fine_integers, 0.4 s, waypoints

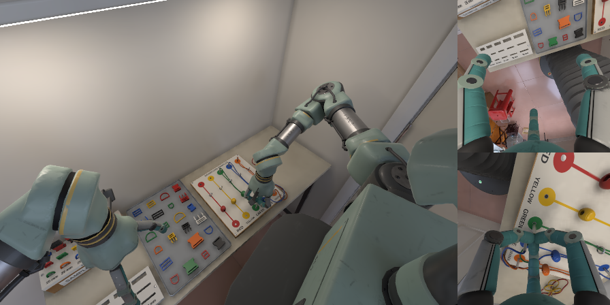R 331 -250 810, -1 6 -100, 94 -34 -3, 0, tips 0 -8 134, 6 5 134, -7 4 134. L 405 171 1071, 0 0 -100, 0 -100 0, 142, tips 0 82 147, 71 -41 147, -71 -41 147. Base. Camera 159 149 1537, 43 -54 -73, -78 -62 -1
33140,-24981,81046,-25312,-17669,-393,0,0,-755,13359,638,523,13374,-661,384,13371,40463,17101,107052,-31406,-1,30,14210,0,8201,14657,7109,-4105,14653,-7109,-4104,14653,0,0,0

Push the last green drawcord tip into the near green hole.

33178,-24439,80749,-25698,-17947,-118,0,0,-344,13079,222,117,12994,-163,86,12993,40461,17095,107054,-31412,-1,17,14210,0,8201,14656,7109,-4105,14652,-7109,-4104,14653,-15,-7,2
